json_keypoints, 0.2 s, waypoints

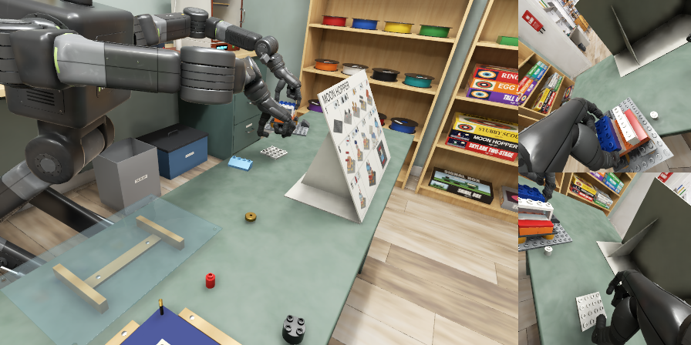R 544 113 813, 0 0 -100, 99 14 0, 24, tips 16 20 107, 17 74 108, 7 43 74, -10 40 66, -21 39 59. L 594 384 846, 0 0 -100, -98 22 0, 39, tips 15 -9 124, 15 -82 125, 7 -44 66, -10 -40 59, -21 -40 53. Base. Camera 492 -760 1173, 1 87 -49, 100 3 8
{"right": {"points": [543.8, 113.0, 933.1, 522.1, 110.1, 813.1, 565.5, 116.1, 813.1], "thumb": [16.4, 19.9, 106.7], "index": [16.7, 74.2, 108.0], "middle": [6.5, 43.1, 73.8], "ring": [-9.6, 40.3, 66.3], "little": [-21.1, 38.8, 59.5]}, "left": {"points": [593.9, 384.1, 965.5, 565.1, 390.1, 845.5, 622.4, 377.1, 845.5], "thumb": [15.1, -9.0, 124.4], "index": [15.1, -81.9, 125.5], "middle": [6.6, -43.5, 66.2], "ring": [-9.6, -40.4, 58.8], "little": [-21.2, -40.1, 53.4]}, "base": [0.0, 0.0, 0.000]}

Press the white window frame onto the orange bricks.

{"right": {"points": [543.8, 113.0, 933.2, 522.0, 110.1, 813.2, 565.5, 116.1, 813.2], "thumb": [16.4, 20.1, 107.2], "index": [16.7, 74.3, 108.0], "middle": [6.5, 43.1, 73.9], "ring": [-9.7, 40.3, 66.5], "little": [-20.9, 38.8, 59.5]}, "left": {"points": [594.0, 384.2, 966.2, 572.5, 388.5, 846.2, 615.2, 378.8, 846.2], "thumb": [16.1, -27.5, 122.5], "index": [16.5, -63.5, 123.4], "middle": [6.6, -43.5, 63.2], "ring": [-9.7, -41.3, 57.4], "little": [-21.2, -41.1, 51.4]}}
